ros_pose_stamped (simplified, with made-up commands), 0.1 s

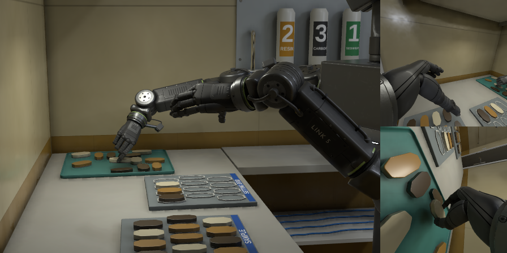R 502 -605 840, 48 -23 -85, 43 90 0, 14, tips 13 20 105, 13 57 106, 6 37 58, -8 34 52, -18 33 47. L 574 9 1078, -9 -78 -62, -87 36 -33, 81, tips 13 10 103, 18 -89 104, 3 -89 105, -11 -90 102, -24 -88 86. Base. Camera 1124 960 1256, -48 -86 -19, -87 49 0
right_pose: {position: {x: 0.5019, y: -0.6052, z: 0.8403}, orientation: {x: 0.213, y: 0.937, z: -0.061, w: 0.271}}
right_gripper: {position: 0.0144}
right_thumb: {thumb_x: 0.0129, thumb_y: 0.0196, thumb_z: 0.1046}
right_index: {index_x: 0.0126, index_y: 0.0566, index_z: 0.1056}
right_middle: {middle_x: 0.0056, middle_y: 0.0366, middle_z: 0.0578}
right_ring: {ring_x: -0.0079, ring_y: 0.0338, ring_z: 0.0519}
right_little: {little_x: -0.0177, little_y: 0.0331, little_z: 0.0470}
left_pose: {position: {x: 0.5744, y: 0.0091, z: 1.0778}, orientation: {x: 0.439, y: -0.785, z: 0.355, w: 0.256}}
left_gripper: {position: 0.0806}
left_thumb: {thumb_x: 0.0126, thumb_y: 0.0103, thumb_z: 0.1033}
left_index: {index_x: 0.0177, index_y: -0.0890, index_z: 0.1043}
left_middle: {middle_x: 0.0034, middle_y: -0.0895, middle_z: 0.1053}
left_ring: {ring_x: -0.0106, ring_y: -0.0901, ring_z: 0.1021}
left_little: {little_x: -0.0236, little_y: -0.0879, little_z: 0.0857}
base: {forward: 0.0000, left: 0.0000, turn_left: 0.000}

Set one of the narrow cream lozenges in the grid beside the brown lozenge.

right_pose: {position: {x: 0.4941, y: -0.5656, z: 0.8575}, orientation: {x: 0.210, y: 0.938, z: -0.059, w: 0.271}}
right_gripper: {position: 0.0000}
right_thumb: {thumb_x: 0.0135, thumb_y: 0.0312, thumb_z: 0.1021}
right_index: {index_x: 0.0142, index_y: 0.0458, index_z: 0.1031}
right_middle: {middle_x: 0.0056, middle_y: 0.0365, middle_z: 0.0557}
right_ring: {ring_x: -0.0080, ring_y: 0.0339, ring_z: 0.0509}
right_little: {little_x: -0.0174, little_y: 0.0331, little_z: 0.0464}
left_pose: {position: {x: 0.5742, y: 0.0094, z: 1.0778}, orientation: {x: 0.440, y: -0.785, z: 0.354, w: 0.256}}
base: {forward: 0.0000, left: 0.0003, turn_left: 0.000}
